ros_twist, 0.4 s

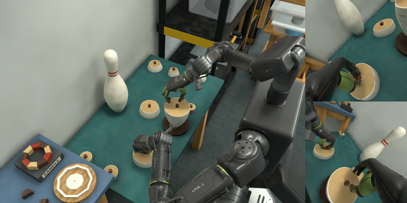R 409 -40 183, 0 0 -100, 90 43 0, 34, tips 15 22 125, 24 72 125, 6 71 125, -10 40 66, -21 40 59. L 440 190 47, 0 0 -100, -98 20 0, 9, tips 15 -34 124, 23 -58 126, 6 -57 126, -10 -40 62, -21 -39 57. Base. Camera 78 777 1128, 32 -59 -74, -88 -47 -1

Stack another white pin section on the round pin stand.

right_twist: {linear: {x: 0.168, y: -0.032, z: 0.003}, angular: {x: -0.01, y: 0.01, z: -0.09}}
right_gripper: {position: 0.034}
right_thumb: {thumb_x: 0.000, thumb_y: 0.000, thumb_z: 0.000}
right_index: {index_x: 0.000, index_y: 0.000, index_z: 0.000}
right_middle: {middle_x: 0.000, middle_y: 0.000, middle_z: 0.000}
right_ring: {ring_x: 0.000, ring_y: 0.000, ring_z: 0.000}
right_little: {little_x: 0.000, little_y: 0.000, little_z: 0.000}
left_twist: {linear: {x: 0.000, y: 0.000, z: 0.000}, angular: {x: 0.00, y: 0.00, z: 0.00}}
left_gripper: {position: 0.000}
left_thumb: {thumb_x: 0.000, thumb_y: 0.000, thumb_z: 0.000}
left_index: {index_x: 0.000, index_y: 0.000, index_z: 0.000}
left_middle: {middle_x: 0.000, middle_y: 0.000, middle_z: 0.000}
left_ring: {ring_x: 0.000, ring_y: 0.000, ring_z: -0.006}
left_little: {little_x: -0.001, little_y: 0.001, little_z: -0.003}
cmd_vel: {linear: {x: 0.000, y: 0.000}, angular: {z: 0.000}}
